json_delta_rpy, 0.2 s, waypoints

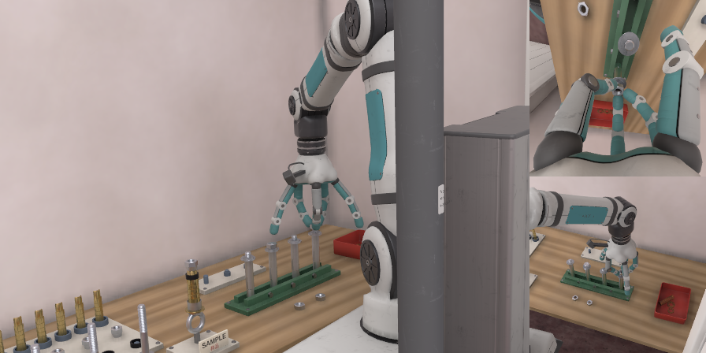R 425 -256 943, 0 0 -100, 70 -71 0, 16, tips 0 -15 145, 89 -29 145, 10 13 146, -9 13 146, -89 -29 145. Camera -417 850 1337, 65 -73 -20, -76 -65 -5

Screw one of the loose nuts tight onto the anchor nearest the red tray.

{"arm": {"position": {"x": 0.6, "y": 0.0, "z": -0.8}, "rotation": {"roll": 0.4, "pitch": -0.1, "yaw": -49.8}, "grip": 0.01, "thumb": {"thumb_x": 0.0, "thumb_y": 10.2, "thumb_z": -6.2}, "index": {"index_x": -0.1, "index_y": 0.1, "index_z": 0.1}, "middle": {"middle_x": -8.2, "middle_y": -7.0, "middle_z": -5.1}, "ring": {"ring_x": 6.7, "ring_y": -8.6, "ring_z": -5.7}, "little": {"little_x": -1.0, "little_y": -0.7, "little_z": -0.3}}}
